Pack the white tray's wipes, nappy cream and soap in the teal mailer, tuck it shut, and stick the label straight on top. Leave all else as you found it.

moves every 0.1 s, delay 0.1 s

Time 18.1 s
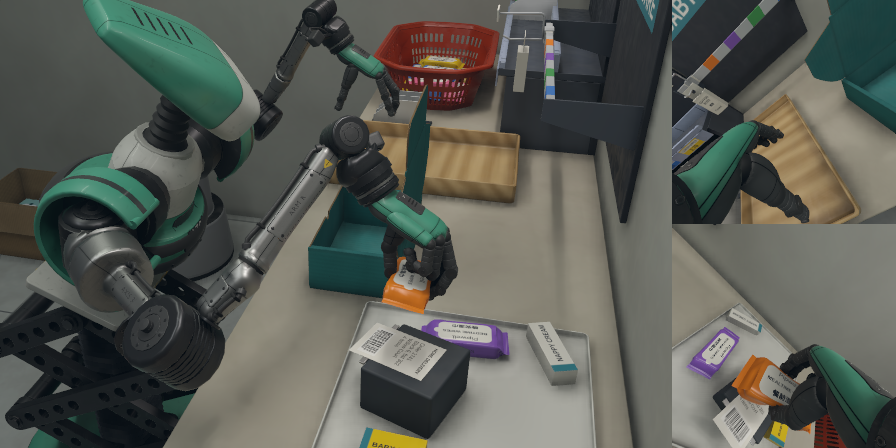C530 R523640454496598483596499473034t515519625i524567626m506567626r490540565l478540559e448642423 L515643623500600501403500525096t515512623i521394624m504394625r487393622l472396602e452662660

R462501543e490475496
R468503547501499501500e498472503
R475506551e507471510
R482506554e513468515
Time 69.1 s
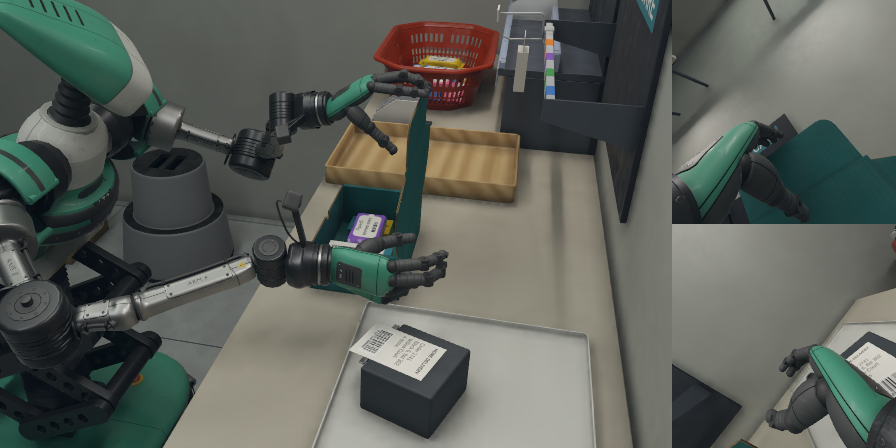C530 R531641475586501551551500414058t515510625i524583625m506583625r490540566l479539560e397656451 L529615533588541477461591510096t515512623i521394624m504394625r487393622l472396602e454666613

L507503501
L501501501500500500500
L500500501
hold
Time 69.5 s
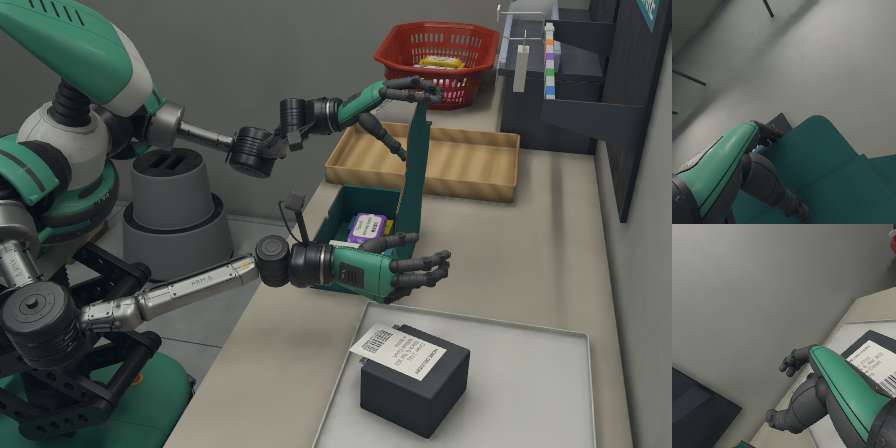C530 R532641476586500551551500414058t515510625i524583625m506583625r490540566l479539560e397657451 L533616532588541477461591510096t515512623i521394624m504394625r487393622l472396602e455665613

hold
L497506504
L492511506
L487511507
L483508506
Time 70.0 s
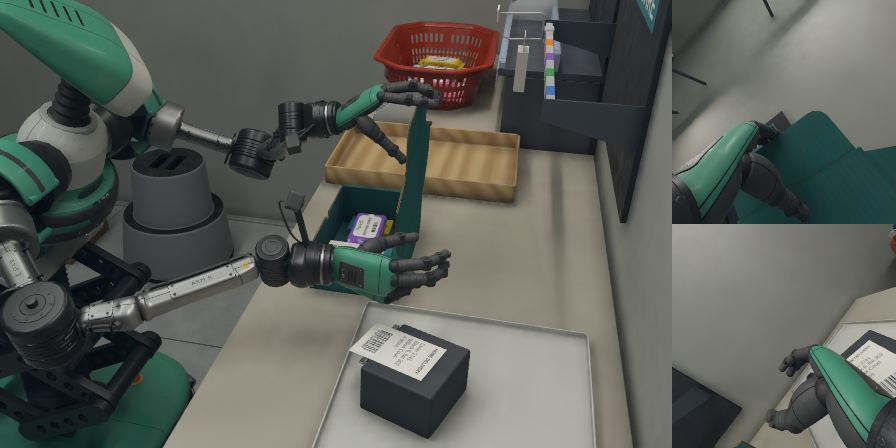C530 R532641476586500551551500414058t515510625i524583625m506583625r490540566l479539560e397657451 L530619533589540477461591510096t515512623i521393624m504394625r487393622l472396602e454668616

L482509505
L483510505i499505502
L484512505i499507503e496508509
L485515504i499509503e496509510
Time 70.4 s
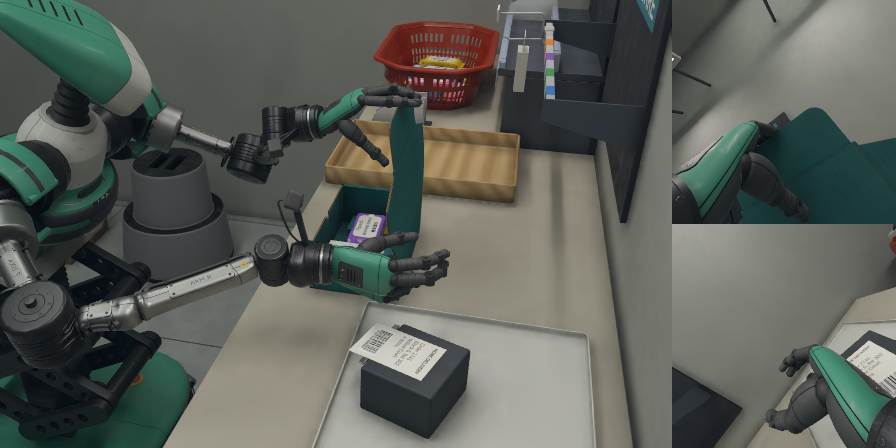C530 R531641476586500551551500414058t515510625i524583625m506583625r490540566l479539560e397657452 L522621535589540477462592510096t515512623i521388622m504394625r487393622l472396602e452672619

L485521504i499511504
L486527504i499513505
L490533503i499515506
L495539502i500519507l500503502
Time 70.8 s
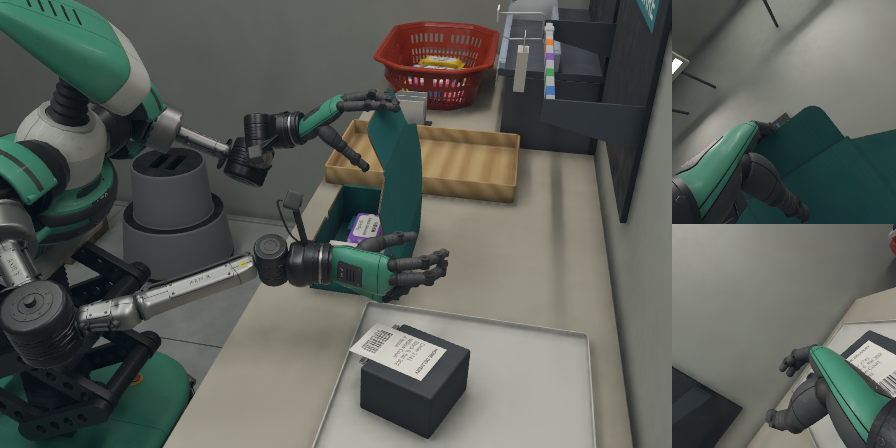C530 R531640476586500551551500414058t515510625i524583625m506583625r490540566l479539560e397657452 L514626538589538477463592509096t515512623i521385620m504394625r487393621l472394601e449678623

L498537501i500517506
L498532501i500511503e491512510
L499529501i500508502l500499500
L501528500i500506502
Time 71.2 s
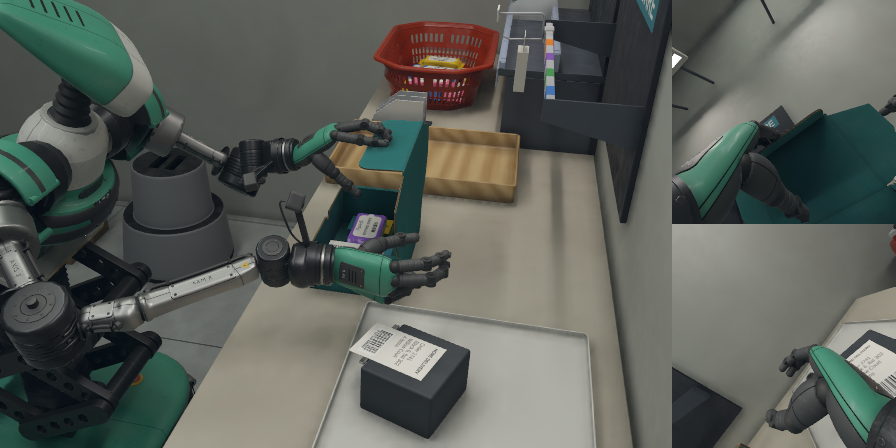C530 R532640476586500551551500414058t515510625i524583625m506583625r490540566l479539560e397657451 L512640538589540477462592510096t515512623i521399626m504394625r487393622l472396603e445684627

L502519500i499503501
L502510500i499502500
Li500502501
Li500502501
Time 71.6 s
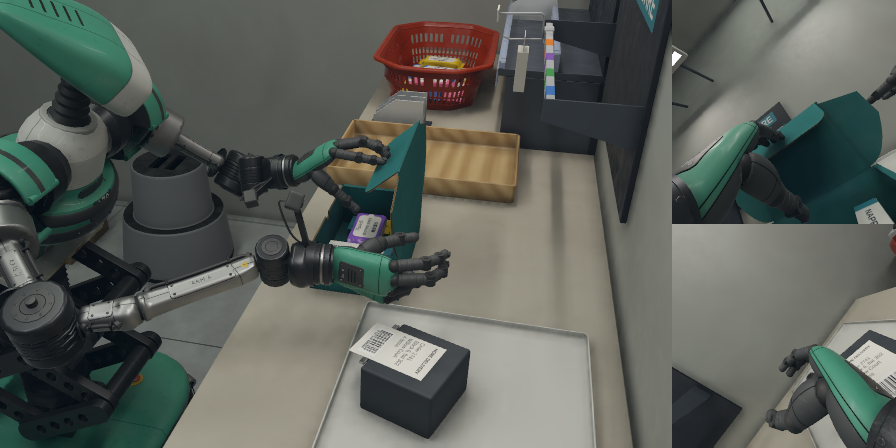C530 R532641476586500551551500414058t515510625i524583625m506583625r490540566l479539560e397657452 L512646538589540477461592510096t515512623i521399626m504394625r487393622l472397603e444686628

Li500501500
Li500501500
L498496501
L492485502i500499500
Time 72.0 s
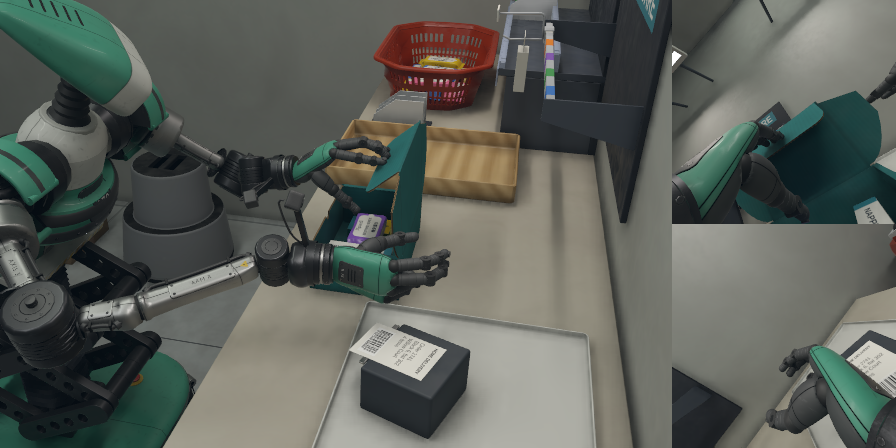C530 R532641476586500551551500414058t515510625i524583625m506583625r490540566l479539560e397657452 L512646538589540477461592510096t515512623i521398625m504394625r487393622l472397603e444685628

L486473504e506491498
L481465505i500497499e509487497
L484461510498501501500t500495501i500499500m500505500r500505500l500504502e509487498
L495463519493502503500t500490501m500511500r500511500l500509504e506490503
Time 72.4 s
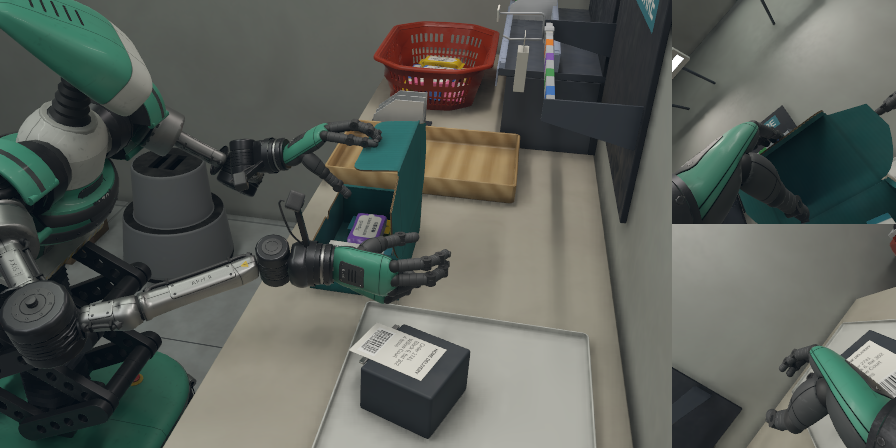C530 R532641476586500551551500414058t515510625i524583625m506583625r490540566l479539560e397657452 L506634540588541477461591510096t515512623i521397625m504394625r487393622l472397603e447681627

L508469528487502506500t500488501m500512500r500512500l500510505e503493509
L517476534484503507500t500487500m500512500r500512500l500511503
L521483536482503508500t500487500m500512500r500512500l500506501
L524488536482503508500t500496500i500505501m500501500r500502500l500498499
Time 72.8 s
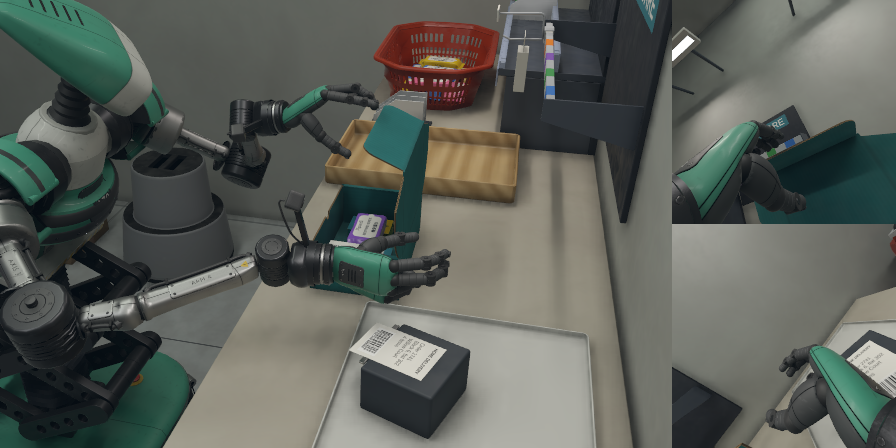C530 R532641476586500551551500414058t515510625i524583625m506583625r490540566l479539560e397657452 L510622551584543466453588495080t515497624i521396625m504408625r488408622l473411609e447680632

L525491535482503508500t500485500i500515502m500504500r500502500l499497500
L525492535482504508500t500497500i500505500m500504500r500504500l500502501e495501515
L526494535482504508500i500506499m500505500r500505500e496500514
L526495535482503508500i500506499m500504500r500504500e496501511
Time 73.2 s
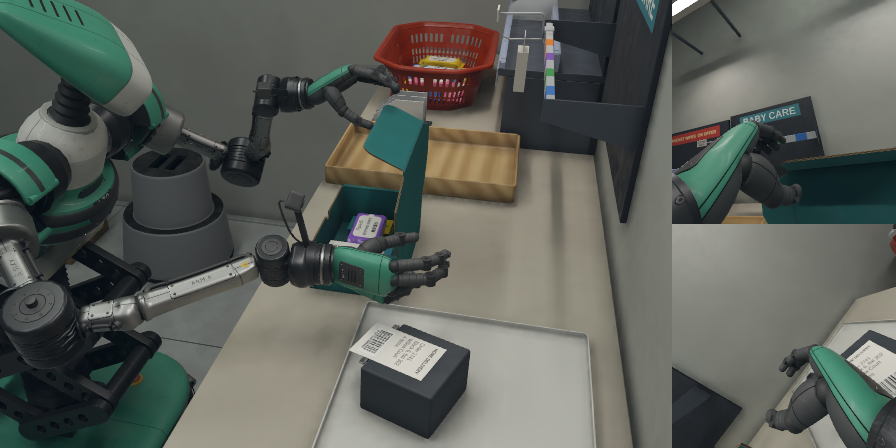C530 R532641476586500551551500414058t515510625i524583625m506583625r490540566l479539560e397657452 L520618565576542450442578476062t515487624i521406626m504414625r488414622l473411609e445680638

L527497534482503508500i500511500
L527498533482503508500t500489500i500503501m500503500
L527501531482503508500t499500500i500501500m500501500
L527503529482503508500t500499500i500501500
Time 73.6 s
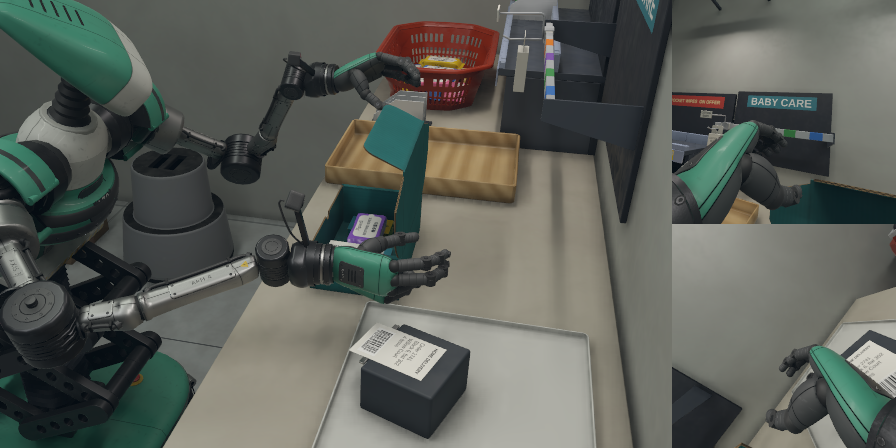C530 R532641476586500551551500414058t515510625i524583625m506583625r490540566l479539560e397657452 L531617579568535436432561461055t515485624i521413626m504417625r488416622l473414610e444681640

L528507527482503508500t500506500i500504499m500499500
L528511524483503508500
L527515520483503508500
L527518516482503508500
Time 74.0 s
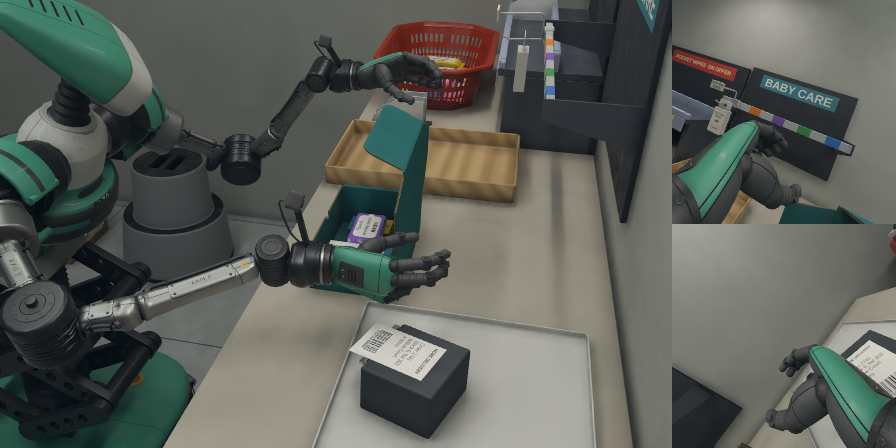C530 R532641476586500551551500414058t515510625i524583625m506583625r490540566l479539560e397657452 L543620589561525425423541451057t515489624i521417625m504417625r488416622l473414610e444682639

L526522510482503508500
L525527504482503508500e500504492
L523530498483503508500e500504489
L521531491484503508500
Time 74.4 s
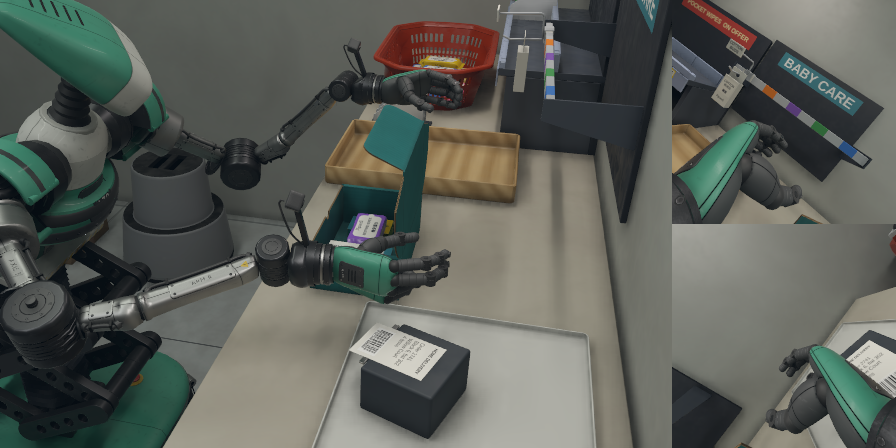C530 R532641476586500551551500414058t515510625i524583625m506583625r490540566l479539560e397657452 L553628593555513418417521448058t515490624i521417625m504417625r488416622l473414610e444683637

L517527487486503507500
L512520488490502505500
L506511492494501502500
L502504496
